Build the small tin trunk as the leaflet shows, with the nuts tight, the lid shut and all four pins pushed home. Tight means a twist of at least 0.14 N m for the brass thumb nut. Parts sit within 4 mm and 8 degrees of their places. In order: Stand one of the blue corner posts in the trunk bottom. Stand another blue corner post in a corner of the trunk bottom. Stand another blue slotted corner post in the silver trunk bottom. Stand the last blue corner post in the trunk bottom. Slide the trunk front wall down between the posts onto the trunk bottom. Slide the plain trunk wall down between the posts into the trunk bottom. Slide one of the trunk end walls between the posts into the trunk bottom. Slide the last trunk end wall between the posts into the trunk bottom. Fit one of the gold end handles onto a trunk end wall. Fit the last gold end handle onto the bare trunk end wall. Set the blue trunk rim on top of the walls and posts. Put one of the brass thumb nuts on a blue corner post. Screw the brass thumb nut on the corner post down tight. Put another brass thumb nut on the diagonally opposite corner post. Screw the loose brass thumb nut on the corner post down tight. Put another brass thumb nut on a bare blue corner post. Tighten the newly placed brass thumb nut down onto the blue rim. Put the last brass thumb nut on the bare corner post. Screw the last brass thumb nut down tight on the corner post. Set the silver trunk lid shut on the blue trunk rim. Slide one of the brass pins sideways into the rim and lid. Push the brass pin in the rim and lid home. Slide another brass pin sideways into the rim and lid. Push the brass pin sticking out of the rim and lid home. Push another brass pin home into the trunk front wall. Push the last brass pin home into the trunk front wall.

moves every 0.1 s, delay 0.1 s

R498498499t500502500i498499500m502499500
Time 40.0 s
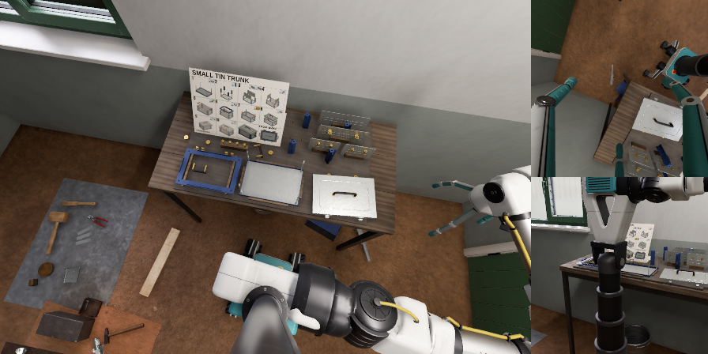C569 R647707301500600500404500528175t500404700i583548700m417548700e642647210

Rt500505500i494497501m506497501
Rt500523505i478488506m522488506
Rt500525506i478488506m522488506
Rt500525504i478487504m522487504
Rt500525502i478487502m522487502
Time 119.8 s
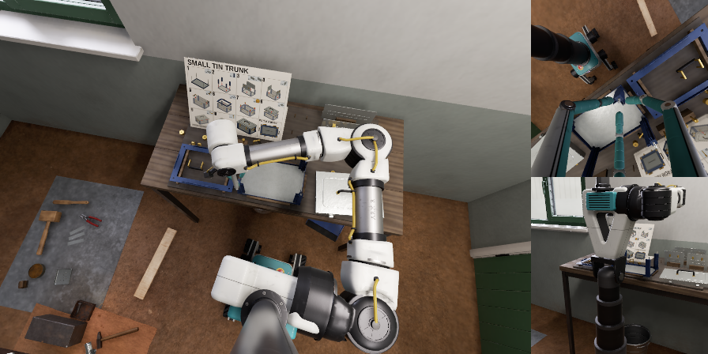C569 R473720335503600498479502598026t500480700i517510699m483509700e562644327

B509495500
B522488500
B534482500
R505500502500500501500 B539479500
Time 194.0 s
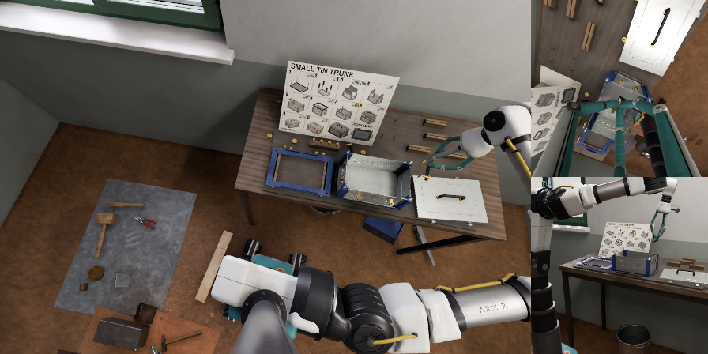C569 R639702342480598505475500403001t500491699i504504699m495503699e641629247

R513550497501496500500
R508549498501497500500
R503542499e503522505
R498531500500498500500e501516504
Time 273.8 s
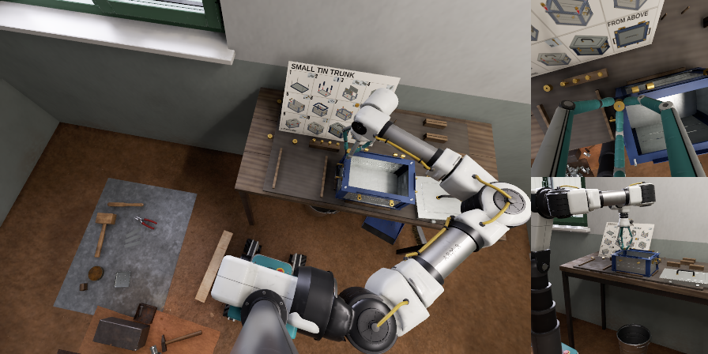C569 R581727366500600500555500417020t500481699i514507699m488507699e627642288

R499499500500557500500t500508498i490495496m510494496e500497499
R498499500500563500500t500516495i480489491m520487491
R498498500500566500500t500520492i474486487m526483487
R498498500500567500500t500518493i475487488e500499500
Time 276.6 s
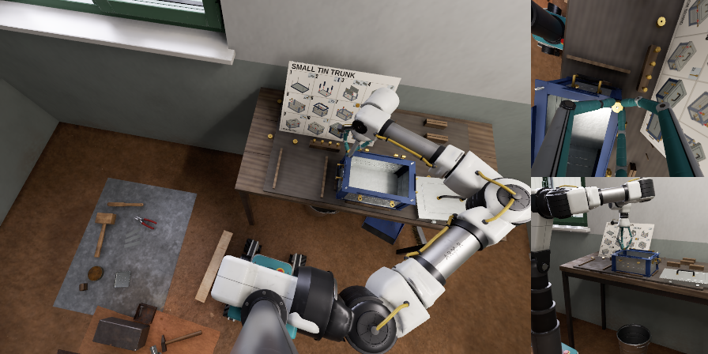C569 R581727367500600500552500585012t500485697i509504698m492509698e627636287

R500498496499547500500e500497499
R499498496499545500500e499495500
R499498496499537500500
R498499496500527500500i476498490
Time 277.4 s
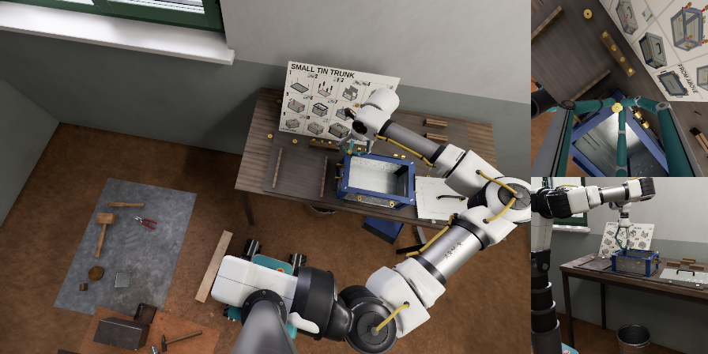C569 R581727367500600501598500518012t500484697i509503697m494510698e626635288

hold
hold
hold
hold
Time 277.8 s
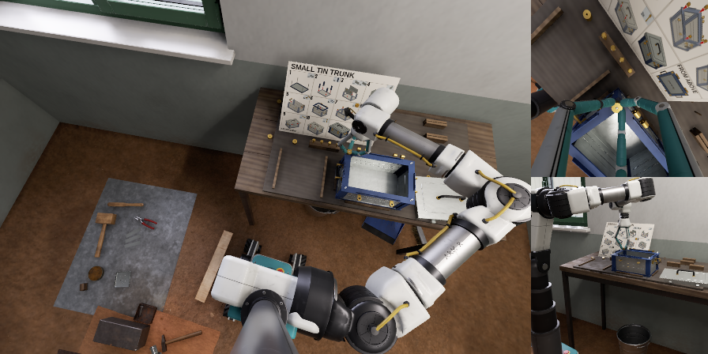C569 R581727367500600501598500520011t500484698i508503697m493509698e625635288

R498498497500506500500
R498498497500513500500
R498498497500518500500
R498497497500519500500t501518493i475500490e500497499
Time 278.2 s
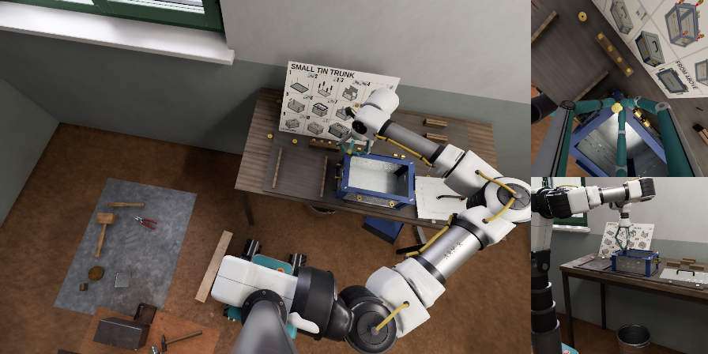C569 R581727367500600501599500511011t500484698i508503698m493510698e625636288

R498497497500519500500t501518494i478497491
R498497498500518500500t501520493i487483491m510472489
R497498498500515500500
R498499499500496500500
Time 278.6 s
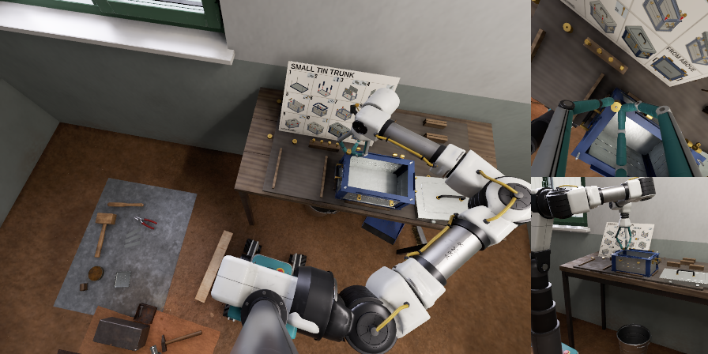C569 R581727367500600501599500489011t500481698i501508696m494508698e625634288

hold
hold
hold
hold
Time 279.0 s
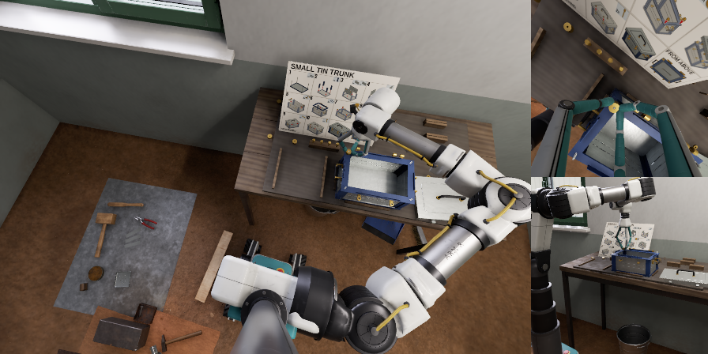C569 R581727368500600502600500494010t500482698i499506695m492506698e625635288

R498498499500500500500
hold
R498498498
Rt501521492i489489493m514477489
hold
R496498496499494500500t501511497i494494497m508490496
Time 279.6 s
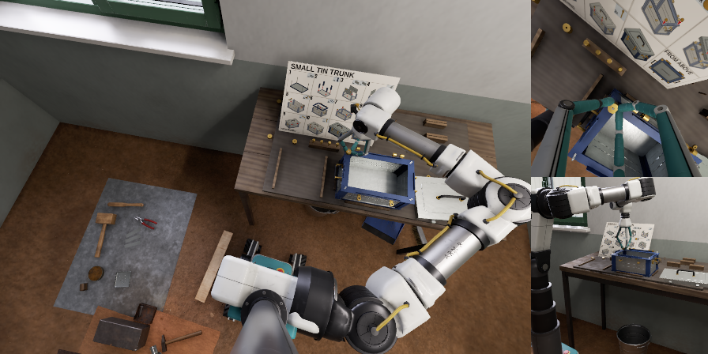C569 R582727368500600502600500494009t500482698i499504694m490505698e625635288

R495498495499486500500t500500501i499500500m500499500
R495499494499483500500t500499500i501500500m499500500
Rt500498500i501500500m498500500
hold
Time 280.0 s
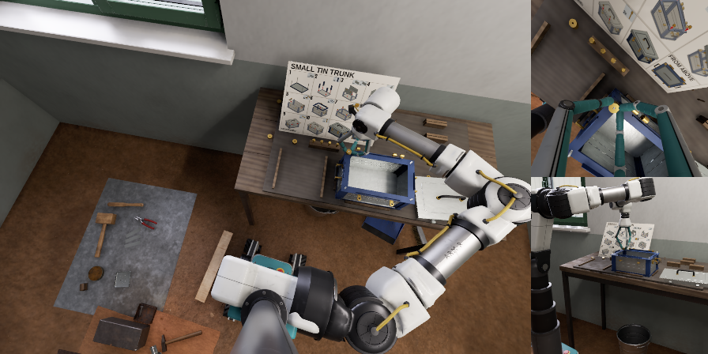C569 R581727368500600502600500505013t500480699i500506695m490507699e625635288

R498499497i499498499
hold
Ri497497498m500498499
R498499498500499500500t500501499i496496498
Ri496496497m500498499
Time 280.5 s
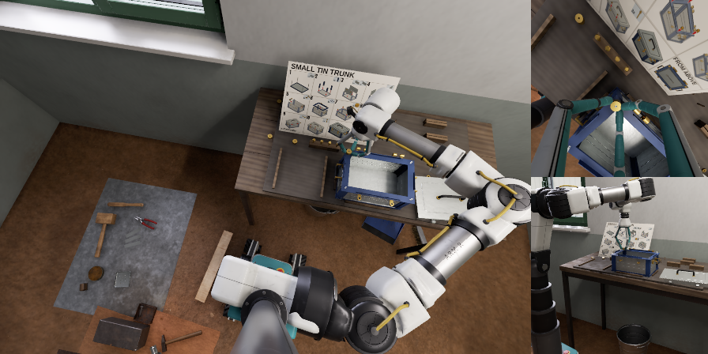C569 R581727367500600501600500509016t500479699i503508696m488507698e626635288

R498493499t500500499m500499499
R498483499i496495497
R494475501500496499500
R487473504500492499500i498497499m499500500
R479481508500485499500t500499501i511505504m496503501e489492512
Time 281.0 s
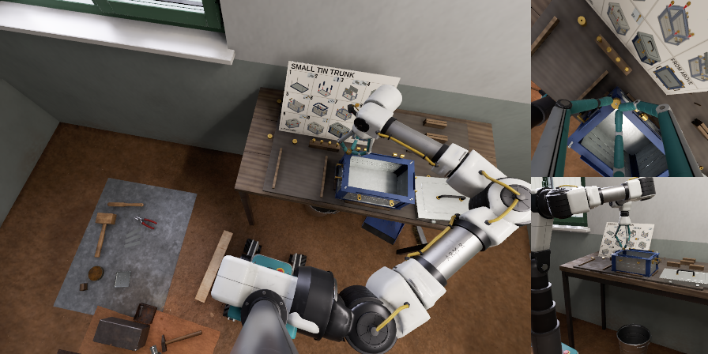C569 R581722368500600501599500511013t500479697i500503693m488506697e626634288

R473492513500477500500t500500502i515507506m495504502e485496518
R469502514499469500500t500501502i514506505
R467509515499464500500i508503503m498502501
R467513514500461500500i504501501
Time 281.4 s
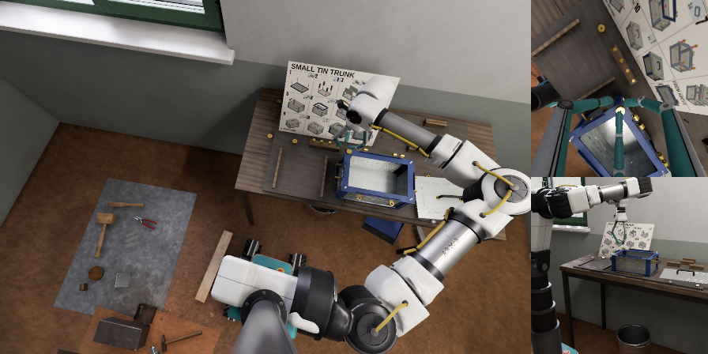C569 R573719371500600501594499535025t500479699i513509698m483509699e621632293

R469514513500459500500
R471514512500459500500e481510521
R472513512500459499500i501500500
R472513512500459500500
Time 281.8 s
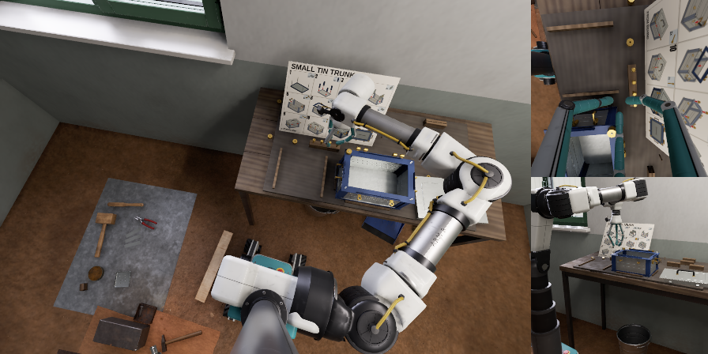C569 R563724376500600500567500574028t500479700i517510699m483510699e614636301

R472513512500458500500
R473513512500458500500
R473513512500459500500e480510516
R472513512500459500500
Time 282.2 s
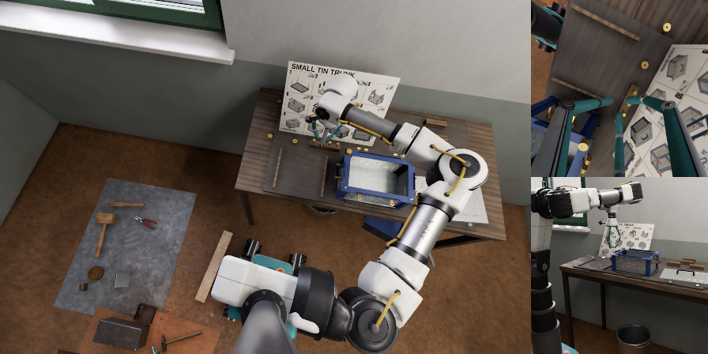C569 R554729380500600500523500597028t500479700i518510699m483510699e607639308

R471514513500459500500
R469515513500459500500
R467516514500459500500
R466518515500462500500e470516517
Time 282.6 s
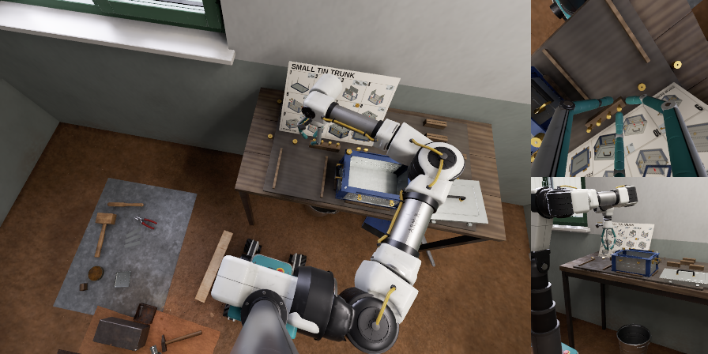C569 R544734385500600499474501596028t500479700i518510699m483510699e599644314

R466521515500467500500e467515517
R472522512500476500500
R481522508501485500500
R490517503
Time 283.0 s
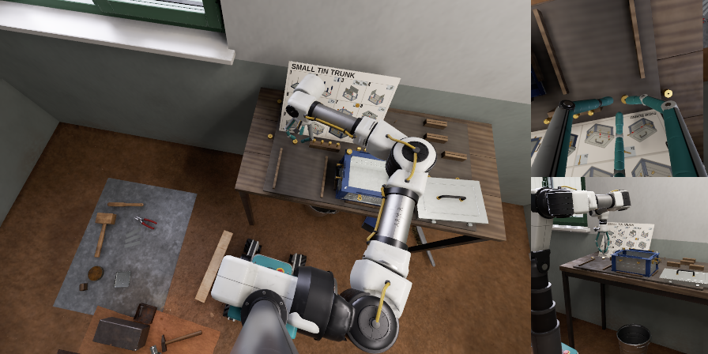C569 R533741390500600499437501578028t500479700i518510699m483510699e588649320

hold
hold
R499499499500500500500
hold
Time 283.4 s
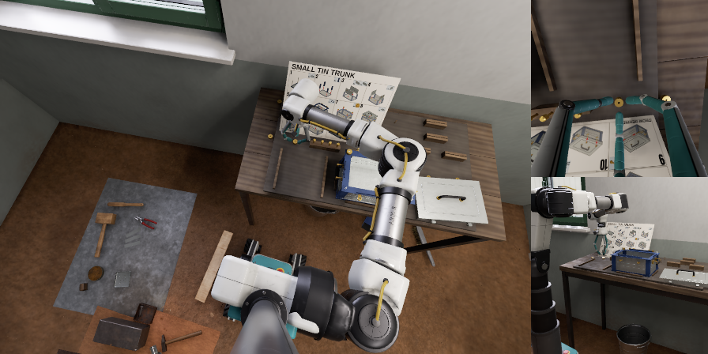C569 R531746391500600500433500574028t500479700i518510699m483510699e586652320

hold
hold
R500505501
R501511503
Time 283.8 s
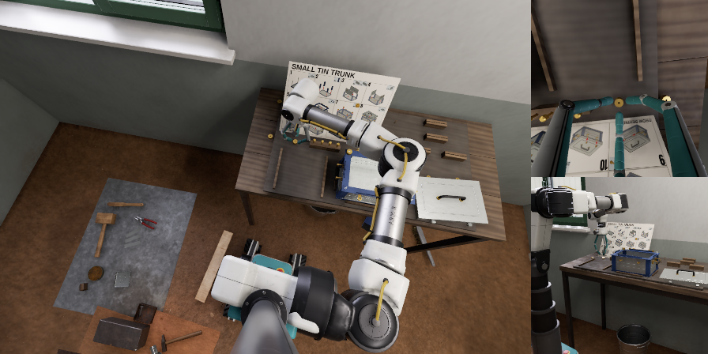C569 R531746391500600499433501574028t500479700i518510699m483510699e586652321

R502518504501501500500
R501519503
R500517501
R499512500500500500500
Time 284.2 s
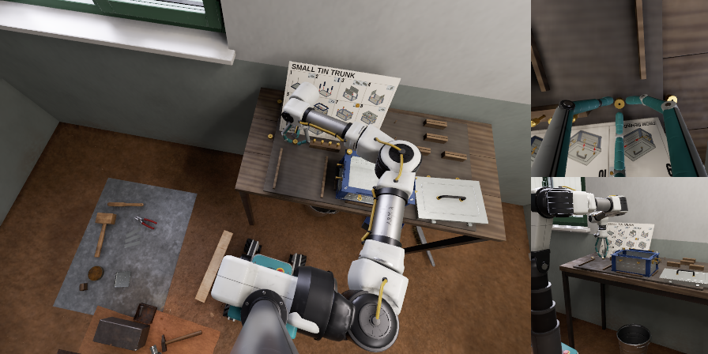C569 R532752392500600500433500575028t500479700i518510699m483510699e585655321

R499507499
hold
hold
hold
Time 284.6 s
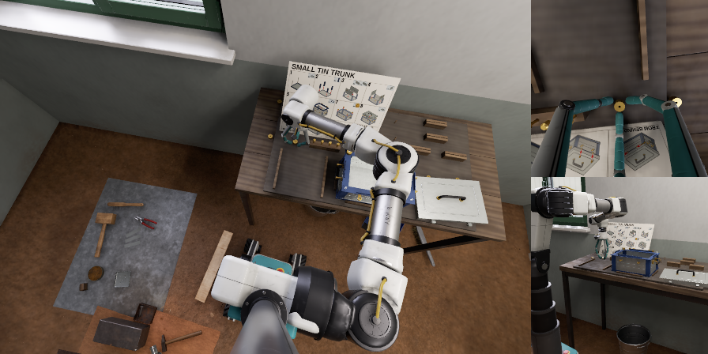C569 R532755393500600500433500574028t500479700i518510699m483510699e585658321

Rt500503500i498499500m502499500
Rt500505500i496498500m504498500
Rt500505500m504498500
Rt500505500i496498500m504498500
Rt500505500i496498500m504498500
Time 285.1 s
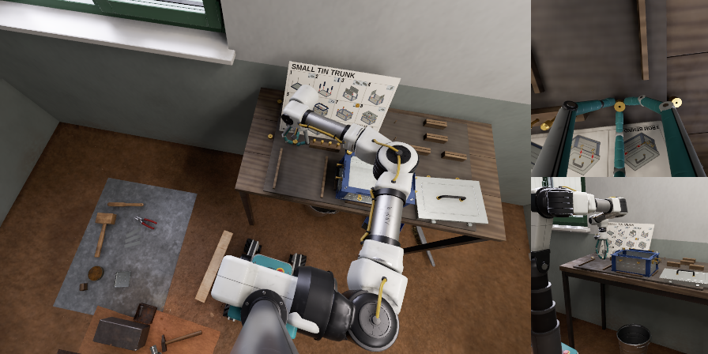C569 R532755393500600500433500574019t500485700i514508699m486508699e585658321

Rt500501500i496498500m501500500
Rt500505498i494496498m506496498
Rt500510496i488492495m513492495
Rt500515494i483490492m518489492
Rt500513495m518490492
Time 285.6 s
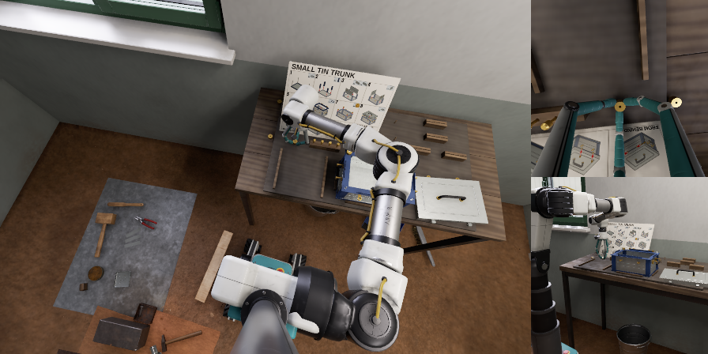C569 R532755393500600500433500574016t500487699i513508700m487507700e585658321

Rm517491493
Ri483489493
hold
hold
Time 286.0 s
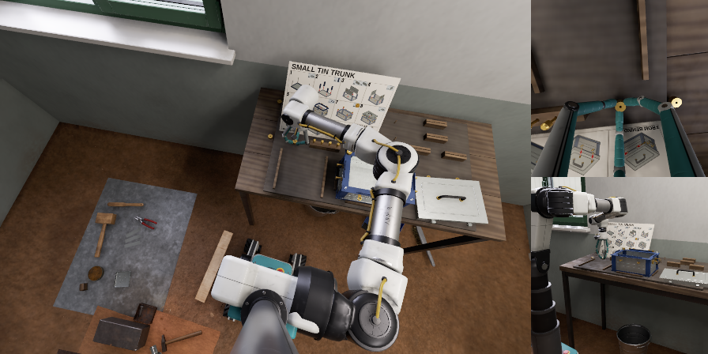C569 R532755393500600500433500574014t500488699i513508699m488507699e585658321

R499488499
R499476499e503487500
R502461497500499500500e508478498
R506453494500497500500e513473495
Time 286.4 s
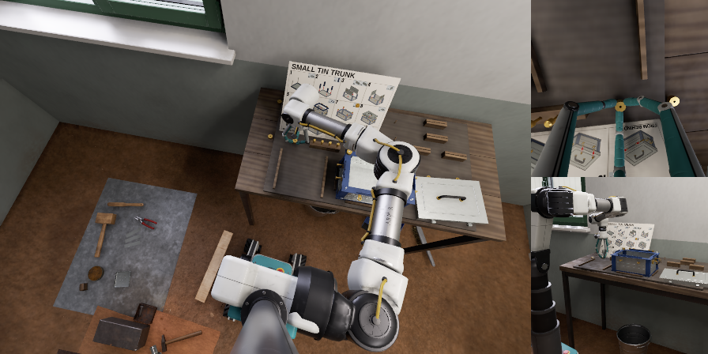C569 R532752392500600500433500574014t500488699i513508699m488507699e585656321

R515449488500495500500e523471489
R523450481500493500500e531472484
R534457473500490500500m517492493e541475477
R541463468499486500500e545479471
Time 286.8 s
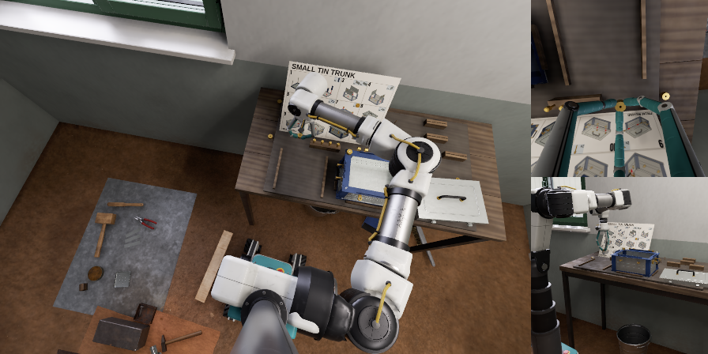C569 R537735389500600500430500571014t500488699i513508699m488507699e593645317

R546471464499482500500e548484466
R548477462499479500500e547488463
R548484463500478500500
R546488464499477500500
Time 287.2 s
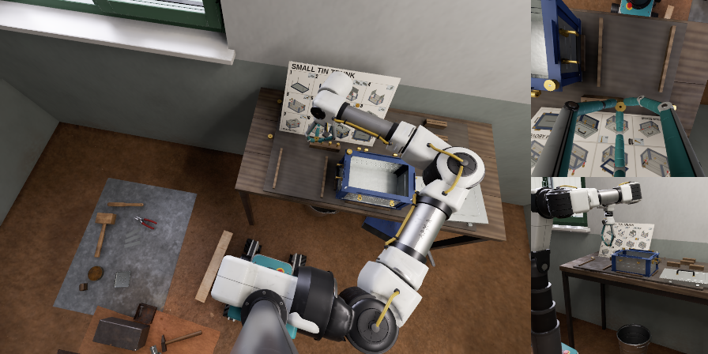C569 R552724378499600500417499556014t500488699i513508699m488507699e609638306

R543489466499477499500
R542491467499477499500
R540492468500477499500e531499461
R540492469500478500500e529499460
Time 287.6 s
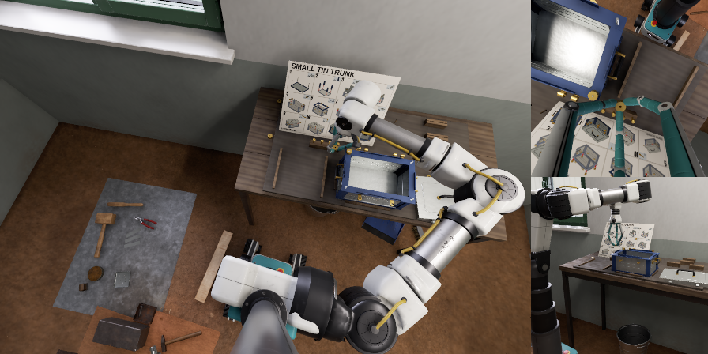C569 R568720366500600500405500531014t500488699i513508699m488507699e623637293

R539492469500477500500e526498460
R539492469499477500500
R539492469499477499500
R539491469500477499500t500511496i482490492m517492493
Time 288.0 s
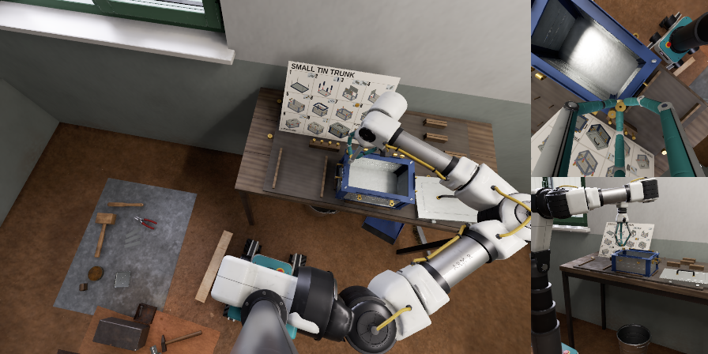C569 R582718356499600500400499503014t500488699i513508699m488507699e632637279

R539491469500477499500
R541491468500477500500
R543491467499477500500e516504453
R544491465500477500500e514505451
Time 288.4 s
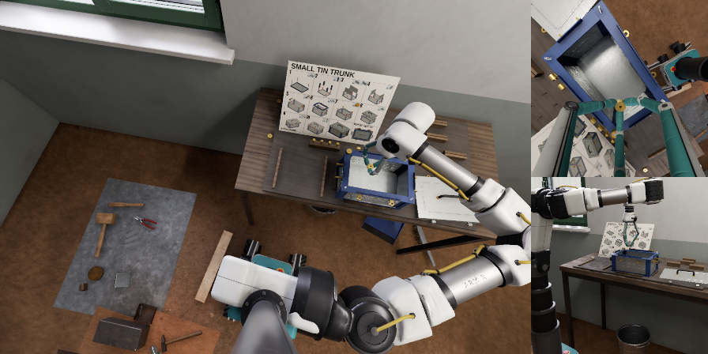C569 R596715345500600500403500476014t500488699i513508699m488507699e639639264

R546490463500478499500e512505449
R548491462500478499500
R550490462500480499500
R549491462499482500500
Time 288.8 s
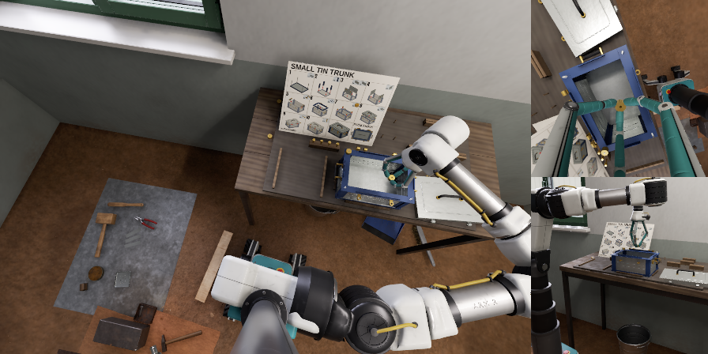C569 R613713333500600501413500451014t500488699i513508699m488507699e644641246

R543494466499486500500
R535499472500489500500
R522506481500494499500
R512510489500497499500
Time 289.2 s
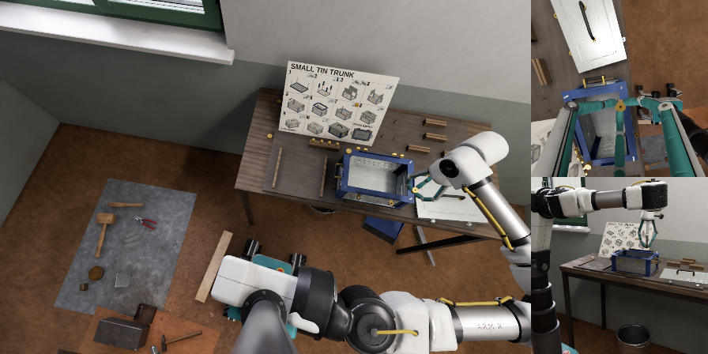C569 R629711322499600500424499435014t500488699i513508699m488507699e645645231

R503508496
R500504499
hold
Rt500510497m518492493
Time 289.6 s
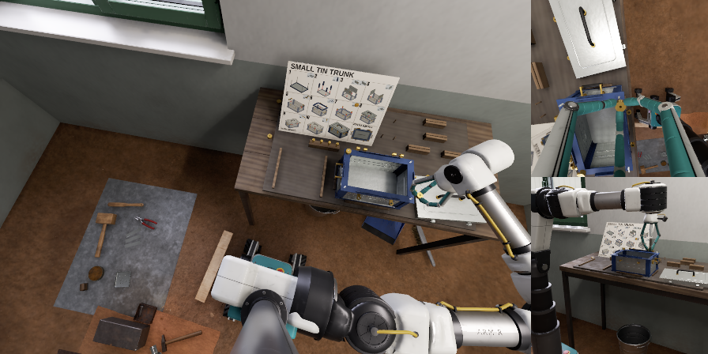C569 R632714319500600500426500433014t500488699i513508699m488507699e645646228

hold
hold
hold
R499508501499500501500
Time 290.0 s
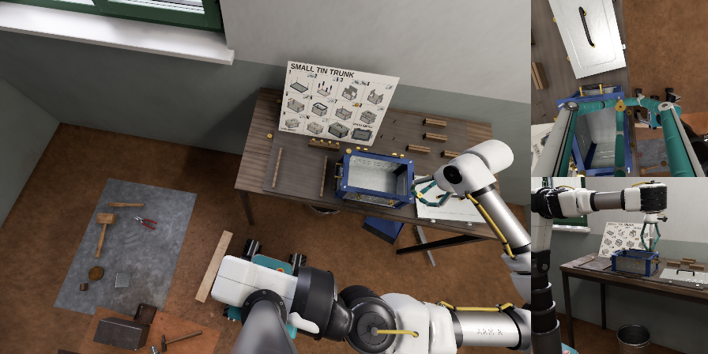C569 R632715319500600500426500433014t500488699i513508699m489507699e645646228

R499516502498500501500
R499522503498500502500
R498519502
R498512500
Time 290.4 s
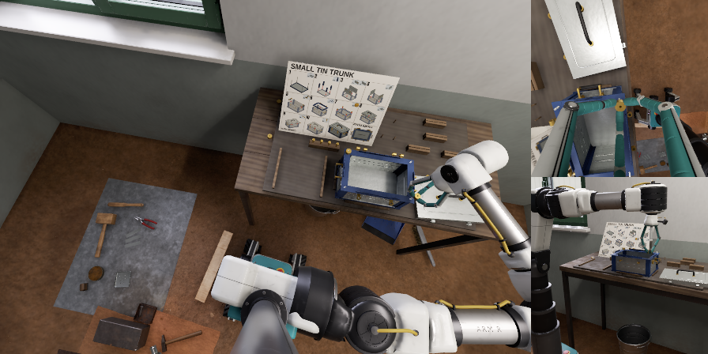C569 R632719320499600498426498433014t500488699i513508699m489507699e645647230

R498504500500500500500
hold
hold
hold
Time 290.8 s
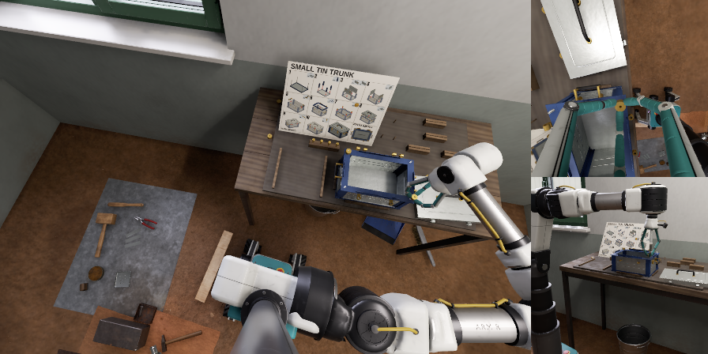C569 R632723320498600498426497433014t500488699i513508699m489507699e645647230

R499498499500498500500
R498499499500488500500
R498500499500477500500
R497501499500469499500
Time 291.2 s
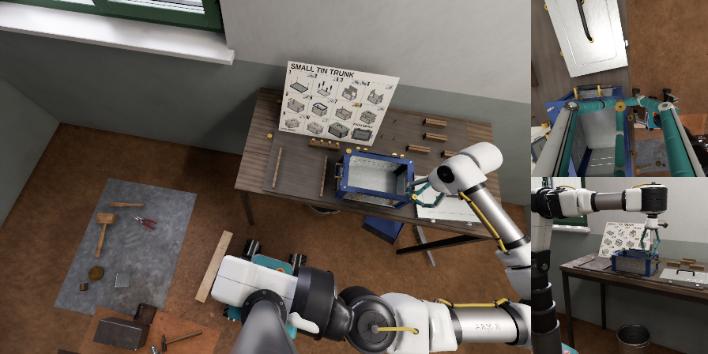C569 R632723320498600497431497428014t500488699i513508699m489507699e645647231

R497501499500466499500
R498500499500465500500
R499500499500465500500
R499500499500465500500
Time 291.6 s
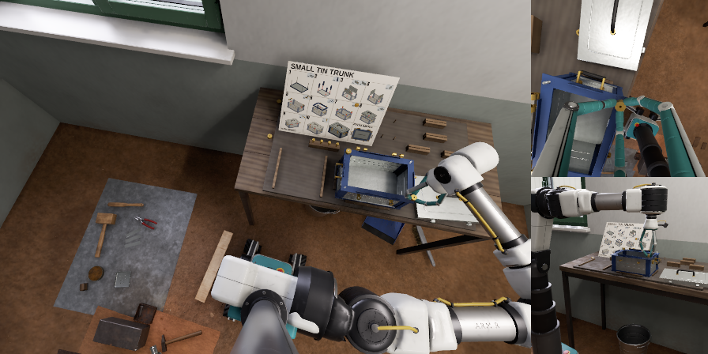C569 R632723320499600497465497406014t500488699i513508699m489507699e645648231

R498500500500465500500
R497499500500465500500
R497500500500467500500
R498501499500477500500
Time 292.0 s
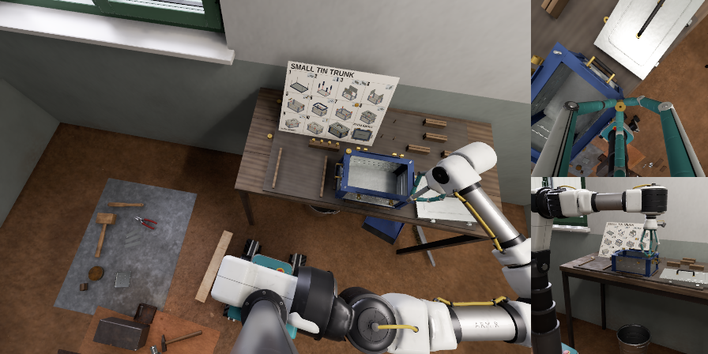C569 R632724320501600497507497400014t500488699i513508699m489507699e645648232

R498503498
R499504498i481490492
R499504499
R499503499
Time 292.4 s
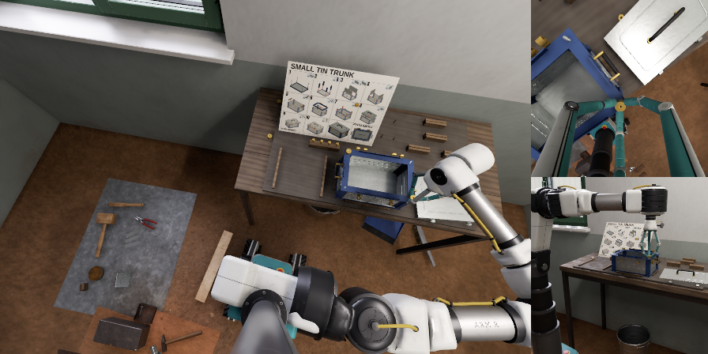C569 R632725320501600497522496402014t500488699i513508699m488507699e645649231

hold
hold
R499498499
hold
R499498499500504500500
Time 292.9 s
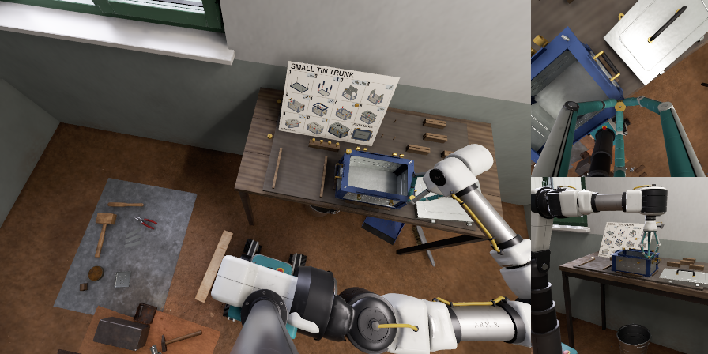C569 R632726320501600497522497402014t500487699i513507699m488507699e645649231

R499498499500523500500
R500499499500545500500
R501499499500562499500
R501499499500568499500
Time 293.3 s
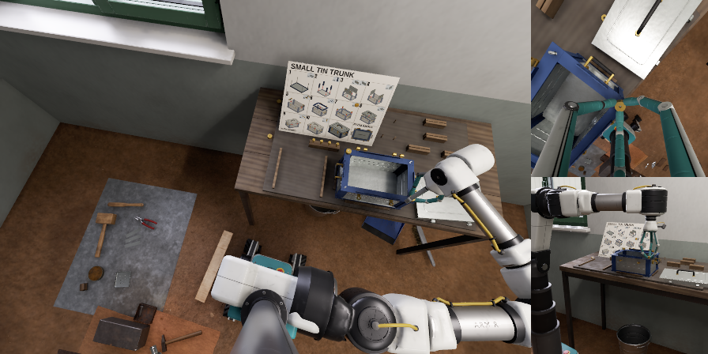C569 R632726320500600497489497401014t500487699i513507699m489507699e645649231

R501499499500569500500
R501499498500569500500
R501499498500569500500
R500499497500570500500
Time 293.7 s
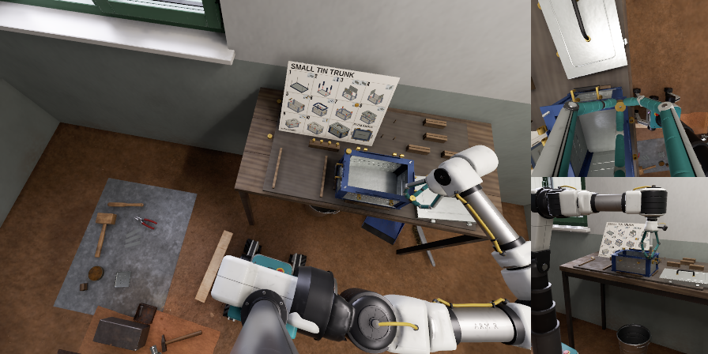C569 R632726320497600498420497440015t500488699i513507699m488508699e645650230

R500499497500570500500
R500499497500570500500
R499499497500569500500
R498499497500569500500
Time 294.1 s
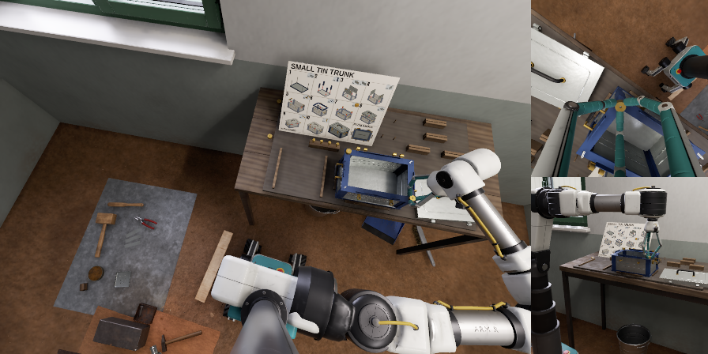C569 R632726319497600501402497520014t500488699i513508699m488508699e645651228

R498499497500569500500
R498499497499569500500
R497499497499570500500t501510497i480491491m517490492
R497499498500570500500
